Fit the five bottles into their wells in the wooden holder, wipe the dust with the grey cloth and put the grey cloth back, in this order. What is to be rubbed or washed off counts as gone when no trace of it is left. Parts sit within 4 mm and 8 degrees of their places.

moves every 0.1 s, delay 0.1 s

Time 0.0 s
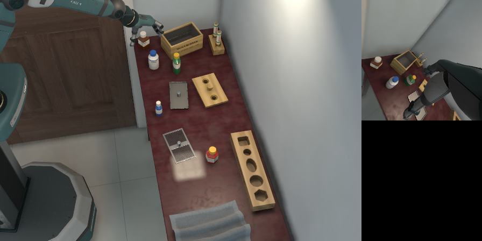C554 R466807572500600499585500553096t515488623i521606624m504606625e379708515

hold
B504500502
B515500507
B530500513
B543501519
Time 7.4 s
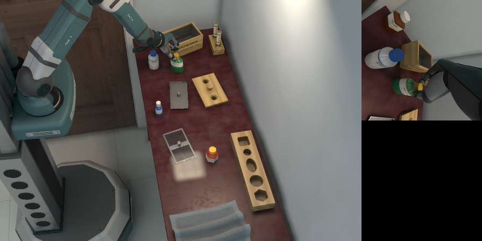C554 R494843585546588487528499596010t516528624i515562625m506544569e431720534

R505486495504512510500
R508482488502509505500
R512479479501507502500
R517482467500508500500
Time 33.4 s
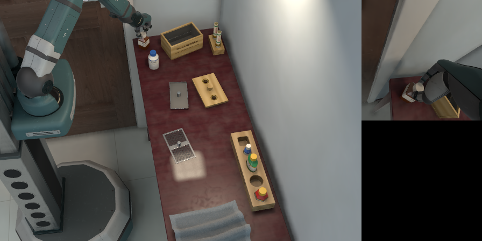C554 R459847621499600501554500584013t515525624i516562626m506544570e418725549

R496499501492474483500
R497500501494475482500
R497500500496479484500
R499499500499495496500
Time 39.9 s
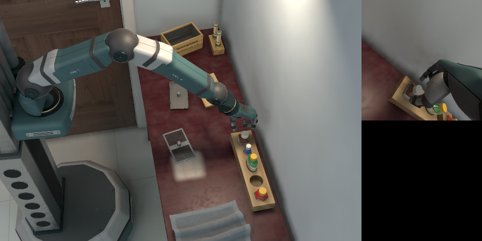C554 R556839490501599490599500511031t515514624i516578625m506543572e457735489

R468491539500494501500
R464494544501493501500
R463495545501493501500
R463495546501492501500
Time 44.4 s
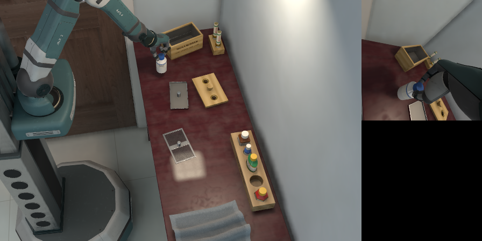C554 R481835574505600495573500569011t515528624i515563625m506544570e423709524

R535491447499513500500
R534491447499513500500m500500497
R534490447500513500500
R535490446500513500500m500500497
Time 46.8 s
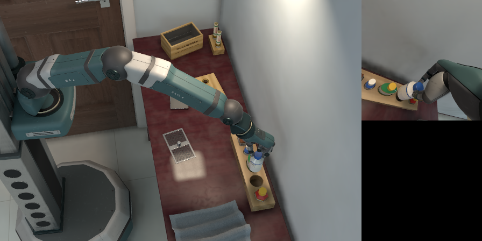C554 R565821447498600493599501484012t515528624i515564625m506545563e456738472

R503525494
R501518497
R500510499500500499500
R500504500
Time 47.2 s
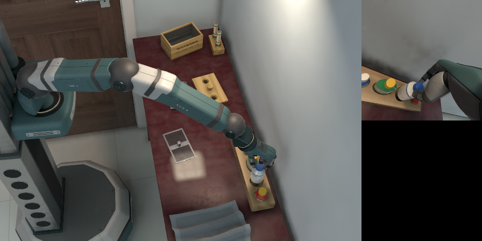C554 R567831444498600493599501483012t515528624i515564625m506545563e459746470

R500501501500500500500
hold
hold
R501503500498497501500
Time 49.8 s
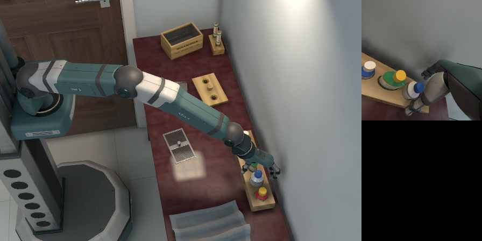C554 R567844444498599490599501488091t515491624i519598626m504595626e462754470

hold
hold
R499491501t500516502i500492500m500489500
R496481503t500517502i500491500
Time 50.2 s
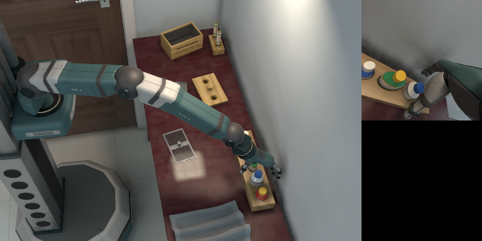C554 R568844444498599490599501488096t515488623i521601626m504606626e462754470

R489478507t500514500i500490499m500489499
R481483512t500509499i500491499m500489499
R470491519501500500500t500511500i500489500m500488500
R461499526502500500500t500514500i500488500m500488500
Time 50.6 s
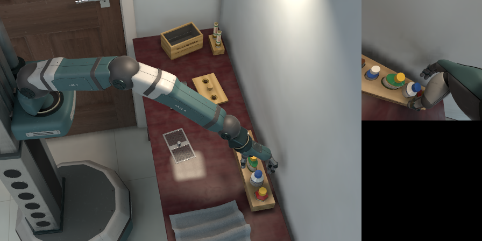C554 R563836447498599490599500488068t515506624i521589625m504591625e458743472

R455506529503501500500t500512500i500488500m500488500
R453512530503501500500t500499500i500499500m500499500
R452515531503500500500t500503500i500497500m500499500
R452516532i500496500m500495500
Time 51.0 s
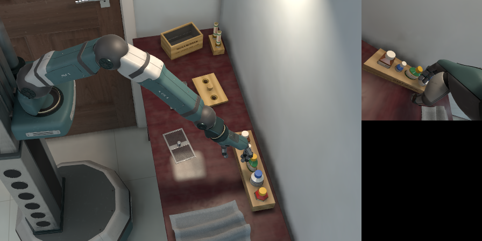C554 R544838459500600493599500487043t515518624i521576625m504578625e450727476

R452516532503500501500m500495500
R452515531503500501500m500495500
R452515531503499500500t500503500i500498500m500501500
R453516531502498500500t500499500i500499500m500501500
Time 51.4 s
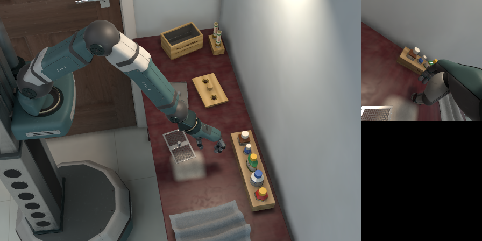C554 R522844472500600497599500488037t515521624i521572625m504574625e445719481

R457517529502497501500t500499500i500501500m500499500
R462516526501497501500t500499500i500501500
R472515520501497501500
R482514513500497501500
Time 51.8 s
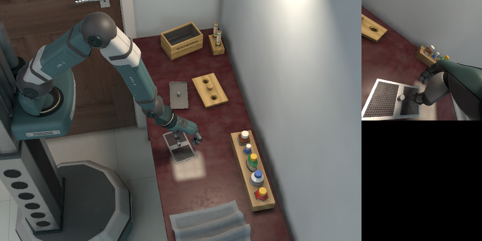C554 R503851484500600500600500491037t515521624i521572625m504573625e443716486

R491509506
hold
R500500501
hold
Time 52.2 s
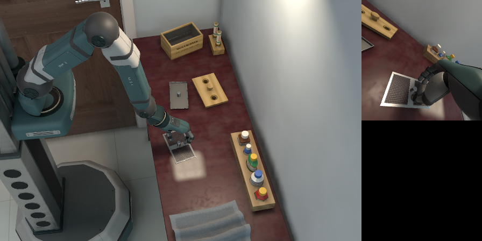C554 R498855488500600500600500494037t515521624i521572625m504573625e445718487

hold
hold
R501507500t500505500i500495500m500496500
R501514500
R501515500t500505500i500495500m500496500
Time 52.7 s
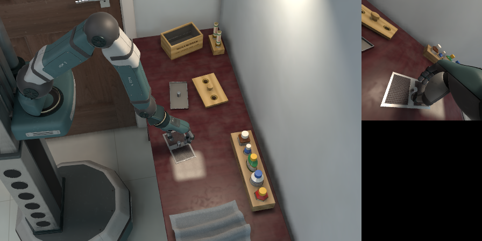C554 R498856488499600500600501494035t515522624i521571625m504572625e446719487

R499512500t500505500i500495500m500496500
R499507500t500504500i500495500m500496500
Rt500505500i500494500m500496500
Rt500504500i500494500m500496500
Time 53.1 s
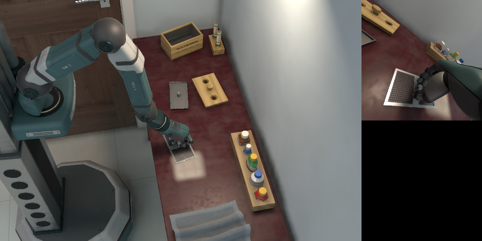C554 R498862488499600500600501494022t515528625i521564626m504566625e449723487

Rt500504500i500494500m500496500
Rt500505500i500494500m500495500
Rt500505500i500494500m500495500
Rt500503500m500495500
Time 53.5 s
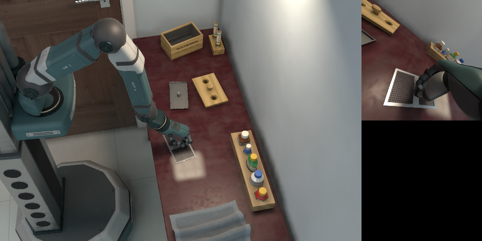C554 R498862488499600500600501494011t515533625i521557626m504561625e449723487

Rt500499499i500499499m500495500
Rt500505498i500496498m500500499
R500500501t501510497i499494498m500500499
R499500504500499500500
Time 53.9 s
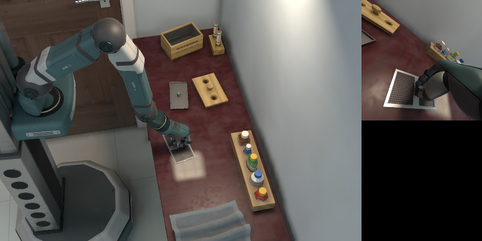C554 R498862488499600500600501494007t515533624i521554625m504557625e449723487

R497500509500498500500m500498499
R495500514500497499500i500497499m500496499
R494500517500496500500m500496498
R495500515500496500500i500497499
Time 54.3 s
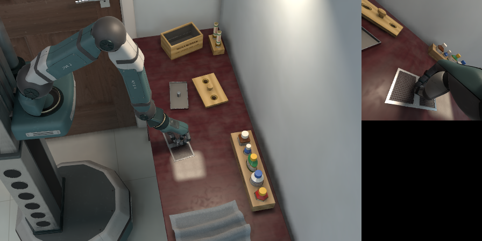C554 R497862491500600500600500497004t516537624i521552625m504559625e449723489

R496500511t500507498
R498500506500499500500
Ri500497499m501496498
hold
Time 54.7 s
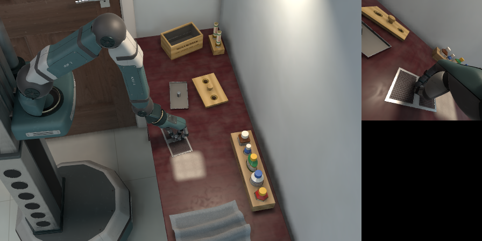C554 R495862496500600500600500501003t516537624i521552625m504559625e449723492

Rt499507498
Rt499506499m500496499
R500499500t500502500i500499500m500499500
R500498500t500499500i500501500m500501500
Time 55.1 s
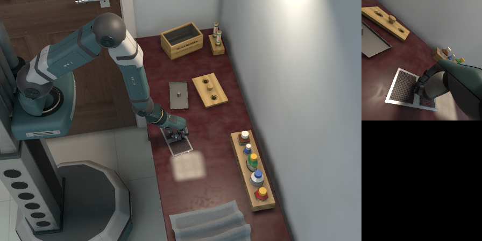C554 R495862496500600500600500501003t516537624i521552625m504559625e449723492

R500498500t500497500i500504500m500503500
R500497500t500495499i500506500m500505499
R500492497500501500500t500483499i500523500m500516499
R501487493500502500500t500473500i500526500m500524500
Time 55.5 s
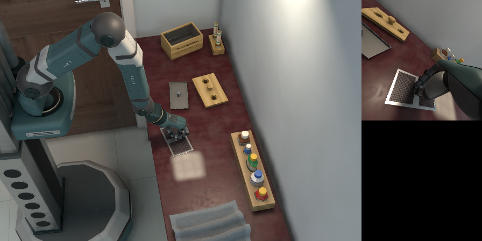C554 R495861496500600500600500501010t516534624i521555625m504562625e448722492

R505484482500504500500t500475501i500528500m500519501
R509484470500507500500m500513500
R513487458500510500500
R515490448500512500500
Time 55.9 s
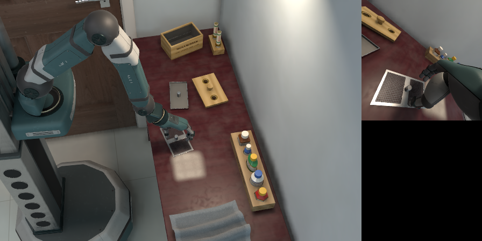C554 R498854489500600500600500495065t515507625i522587626m504586626e444717488

R516491443500513500500
R516492441500512500500
R516493441499511500500
R516494441499511500500
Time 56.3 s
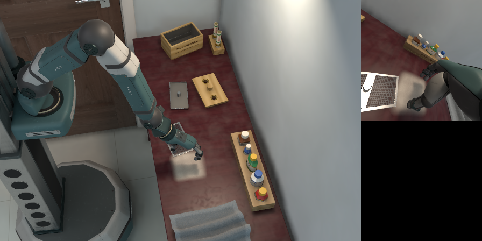C554 R505850466500600500597500476069t515505625i522589626m504589625e442717477

R515496441500511500500
R515497441500510500500
R516497441499509500500
R516498441499508500500
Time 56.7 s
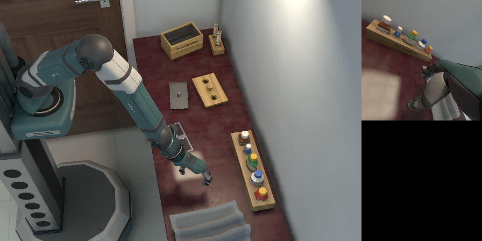C554 R512848441500600501592501461069t515505625i522589626m504589625e442721466

R515500441499508500500
R515501442499508499500
R514503446499507499500
R513505452500506500500
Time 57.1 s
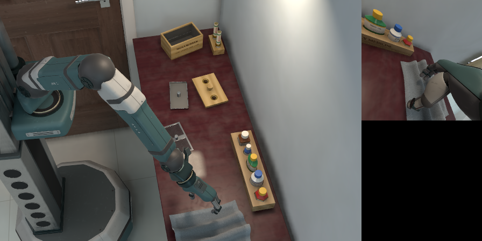C554 R520848415500600500586501450069t515505625i522589626m504589625e444729456

R510507463500504500500
R506508475499503499500
R502505488
hold
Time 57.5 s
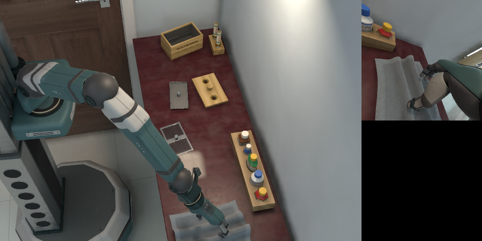C554 R525851399499600501583501444069t515505625i522589626m504589625e446738448

hold
hold
R500512500t500503500i499496500m500495500
R500523500
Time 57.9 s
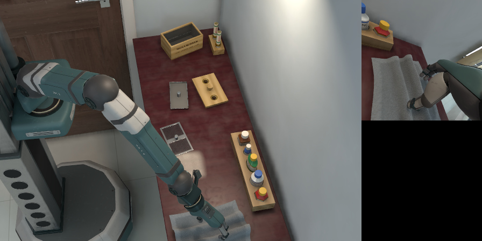C554 R525851398500600500582500443069t515505625i522589626m504589625e446739448

R500524500i500496500m500495500
R500519500t499503500i500496500m500495500
R500513500i500495500m500495500
R500508500t500503500i500495500m500495500
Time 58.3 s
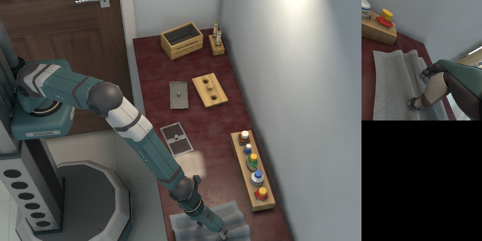C554 R525861398500600500582500443061t515508625i521584626m504583625e448745446

R500503500t500503500i500495500m500495500
Ri500495500m500495500
Rt500503500i500495500m500495500
Rt500503500i500495500m500495500
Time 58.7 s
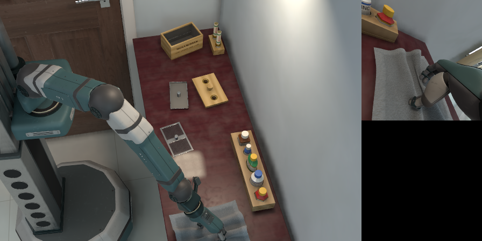C554 R525863398500600500582500443052t515511625i521578626m504576625e448747446

Rt500504500i500494500m500495500
Rt500505500i500494500m500495500
Rt500505500i500494500m500495500
Rt500505500i500494500m500495500
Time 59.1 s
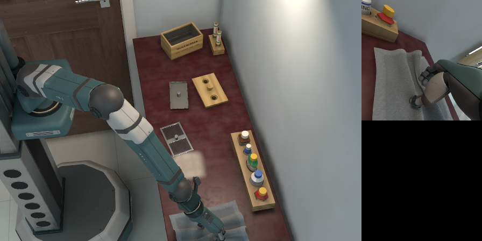C554 R525863398500600500582500443042t515514625i521572626m504570625e448747446

Rt500506500i500494500m500495500
Rt500506499i500494499m500495500
Rt500507499i500494499m500495500
Rt500506500i500494500m500495500
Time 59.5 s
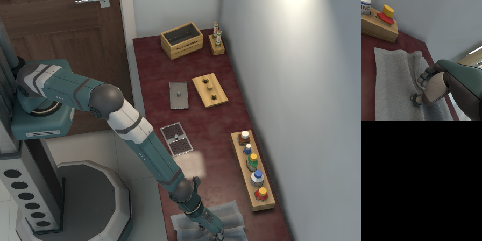C554 R525863398500600500582500443030t515520625i521565626m504564625e448747446

Rt500505500m500495500
Rt500505500i500495500m500495500
Rt500506500i500494500m500495500
Rt500506500i500494500m500495500
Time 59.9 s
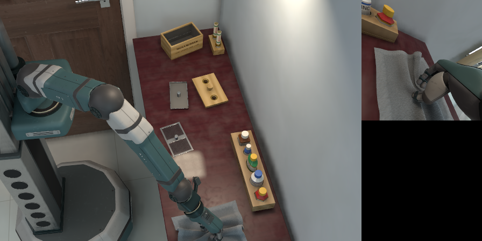C554 R525863398500600500582500443018t515526624i521559626m504558625e448747446

Rt500506500i500494500m500495500
Rt500506500i500493499m500495500
Rt500507499i500493498m500494499
R500500500t500508499i500494498m500494499
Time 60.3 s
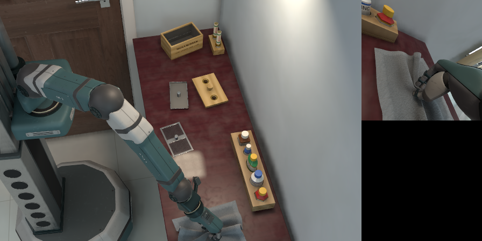C554 R525863398500600500582500443008t515530625i521553626m504553626e448747446

R500492500t500509497i499495498m500497498
R500482500t501521493i498487495m501494496
R500470500t503531487i497480491m501490494
R500461501t504534485i498478489m501489494
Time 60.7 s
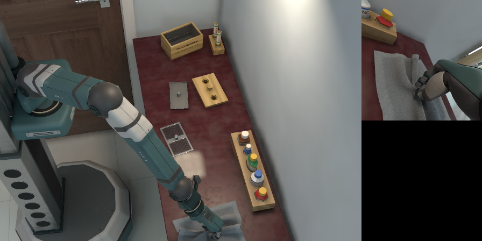C554 R525859398500600500582500443004t515532625i521551626m504551625e447744447

R500453502
R499452504500499501500
R499460511500498501500m499489494
R499471519500498500500i497478489
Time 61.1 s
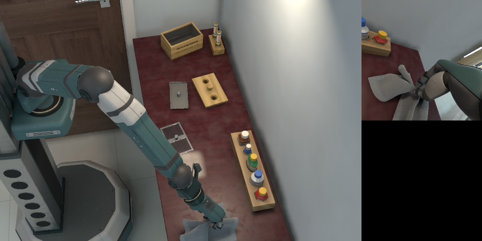C554 R525840399500600500583500444002t516533625i521550626m506551625e442731451

R498482531500496500500
R496490542500494500500t504534485m502489494
R495496552500493501500
R494499559501492501500m503490495
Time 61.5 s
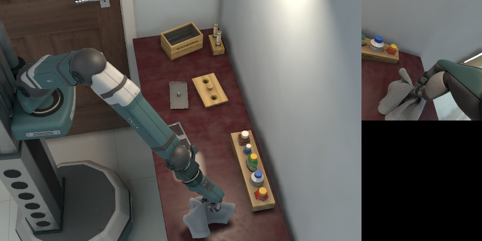C554 R523831412500600499586499449001t516533625i522550626m502548624e438721458

R494500562500491500500t503534485i496477488
R494501561500490500500
R495503556500490501500t503535485
R496506550501492501500
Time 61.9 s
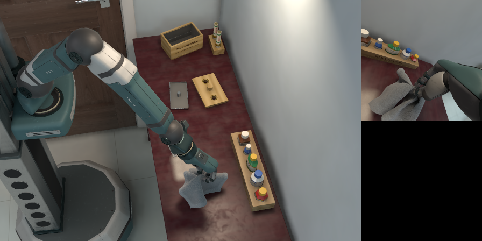C554 R520830437501600499592499462001t517533625i522550626m502548625e436714469

R498513539501494500500
R498523527500495500500i496476488
R499535516m503490495
R500543509501499500500
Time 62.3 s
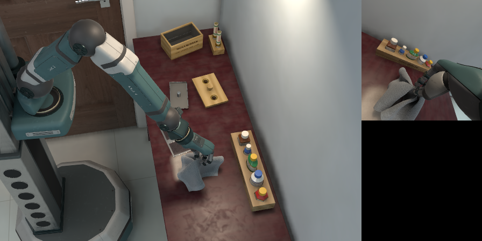C554 R518836454500600499596500471000t517534625i522551626m502548625e438714474

R501544504t502535484
R500539502
R500531501
R500522500
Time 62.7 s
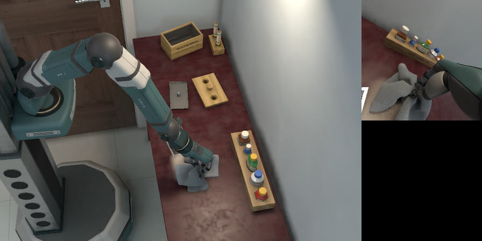C554 R518855456500600500596500472000t517534625i522551626m502547625e448725473

R500512500
hold
hold
hold
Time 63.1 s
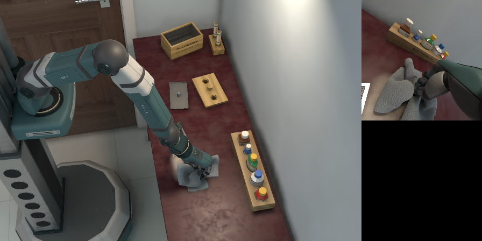C554 R518860456500600500596500472000t517534625i522551626m502547625e451729472

hold
R501506507500498500500
R503509515500497500500
R504507521500496501500
R505506525500495501500
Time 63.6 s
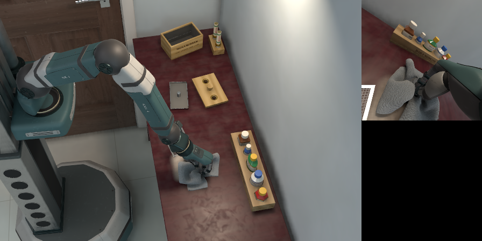C554 R519861460501600500597499475000t517534625i522551626m502547625e452730473

R507506533500493500500
R505506537500493500500
R490506522
R473506504501501501500
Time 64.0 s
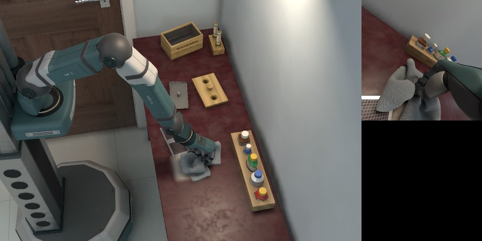C554 R521861472501600499599499484000t517534625i522551626m502547625e453730479

R464506494501503501500
R462506491500504501500
R462506491500504501500
R462506491500504501500
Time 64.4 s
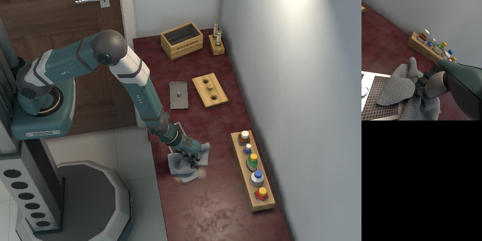C554 R507861470501600500598499480000t517534625i522551626m502547625e450726478

R462505490500504501500
R466506489500504501500
R486506484500504501500
R507506479500504501500
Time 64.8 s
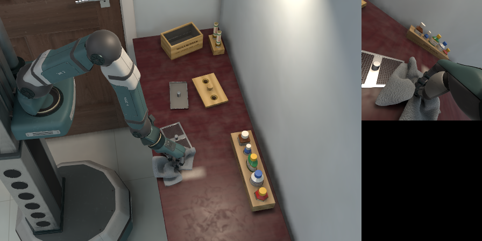C554 R494861465501600500597499474000t517534625i522551626m502547625e447723475

R518505476500504501500
R522505477500503501500
R527505485
R532505495500499500500
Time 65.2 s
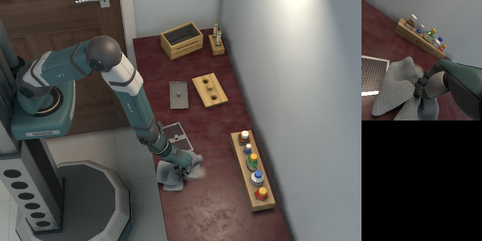C554 R502861457499600500595501469000t517534625i522550626m502547625e447725471

R536505500500498500500
R535505504500497500500
R527505518500495499500
R518505533500492499500
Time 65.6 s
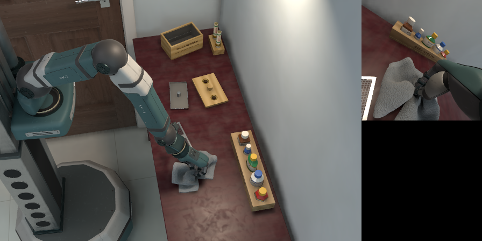C554 R516861458499600500596501473000t517534625i522550626m502547625e451729472

R513505540500491500500
R509505539500492500500
R493506522
R474506503500501500500
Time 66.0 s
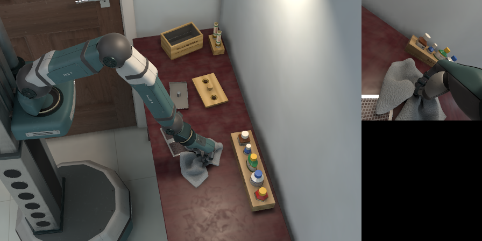C554 R521861472500600499599500484000t517534625i522551626m502547625e453730479

R464505494501503500500
R462505492501504501500
R463505491500504501500
R463506490500504501500
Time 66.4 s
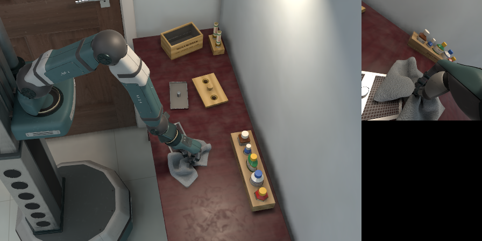C554 R507861470501600500598499480000t517534625i522551626m502547625e450726478

R463505490500504501500
R466505489500504501500
R486505484500504501500
R507505479500504501500
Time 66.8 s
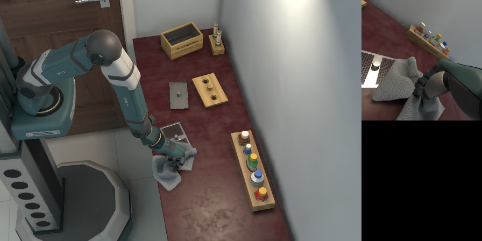C554 R494861465501600500597499474000t517534625i522551626m502547625e447723475

R518505476500504501500
R522505477500503501500
R527505485500501500500
R530505495500499500500
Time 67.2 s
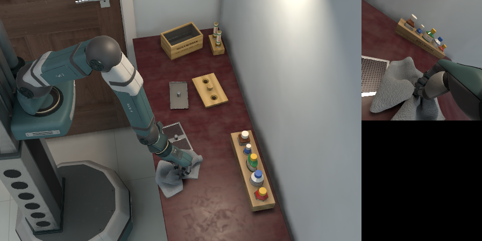C554 R502861457499600500595501469000t517534625i522550626m502547625e447725471

R521505499
R508505500
hold
hold
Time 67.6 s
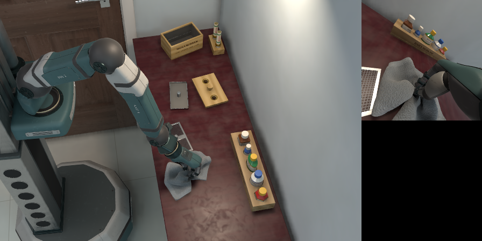C554 R509861456499600500596501470000t517534625i522550626m502547625e449727471

hold
R501496500
R501485500
R500473500
R500461500
